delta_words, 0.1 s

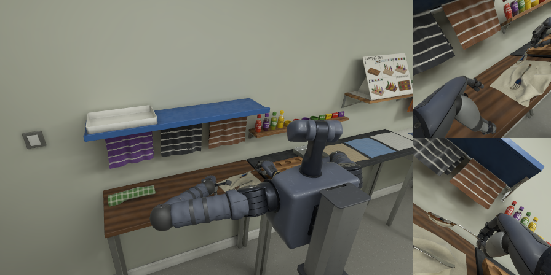R 302 867 1278, -38 62 69, -29 -79 54, 0, tips 15 42 123, 20 54 124, 4 55 124, -13 55 122, -29 55 109. L 39 883 1112, 20 91 35, 12 33 -94, 85, tips 15 3 125, 24 -97 126, 6 -97 126, -10 -40 66, -22 -39 59. Base. Camera 1816, 0 45 89, 100 1 0

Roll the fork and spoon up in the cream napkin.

R left 5 down 2 near 2 tipaway 0t500513495i500489496m500499499r500498499l501500500 L left 1 down 1 near 2 tipaway 0 open 1t500500500i500500500r500500500l500500500 B500500500
